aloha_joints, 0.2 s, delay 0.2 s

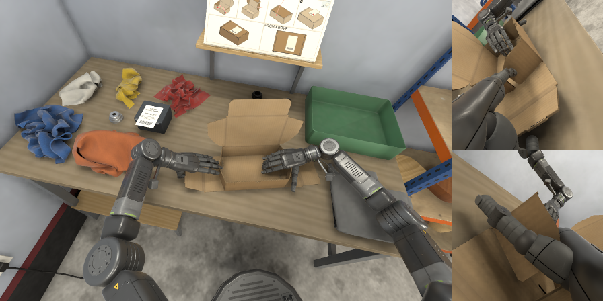R joints 61 30 -52 63 120 -68 -96, 576 -89 -9, 17 50 -85, -19 86 47, 32, tips 115 53 52, 22 106 124, 3 95 125, -13 87 121, -29 103 103. L joints 73 40 -60 58 113 -81 -84, 579 235 8, 4 -17 -98, 6 98 -17, 96, tips 16 -17 107, 26 -141 100, 4 -154 101, -18 -143 99, -37 -122 87. Torso joints 197. Base. Camera 211 214 734, 54 -14 -83, -16 -99 6
[1.277, 0.696, -1.045, 1.015, 1.968, -1.418, -1.475, 1.00, 0.016, -0.017, 0.107, 0.026, -0.141, 0.100, 0.004, -0.154, 0.101, -0.018, -0.143, 0.099, -0.037, -0.122, 0.087, 1.071, 0.532, -0.910, 1.103, 2.098, -1.190, -1.674, 0.33, 0.115, 0.053, 0.052, 0.022, 0.106, 0.124, 0.003, 0.095, 0.125, -0.013, 0.087, 0.121, -0.029, 0.103, 0.103, 0.197, 0.000, 0.000, 0.000]

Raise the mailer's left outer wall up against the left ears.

[1.296, 0.672, -1.079, 1.116, 1.892, -1.372, -1.355, 1.00, 0.016, -0.017, 0.107, 0.027, -0.140, 0.101, 0.004, -0.152, 0.105, -0.018, -0.145, 0.097, -0.039, -0.124, 0.084, 1.057, 0.515, -0.910, 1.066, 2.110, -1.205, -1.694, 0.38, 0.117, 0.048, 0.052, 0.022, 0.108, 0.123, 0.003, 0.095, 0.124, -0.013, 0.087, 0.121, -0.028, 0.104, 0.103, 0.196, 0.000, 0.000, 0.000]
